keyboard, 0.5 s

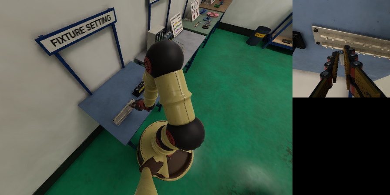R -123 806 418, -52 76 38, -42 16 -89, 11. Camera 886, 0 85 53, 100 0 0

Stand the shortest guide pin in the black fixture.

> d51 r46 w51 i31 q37 l21 x11
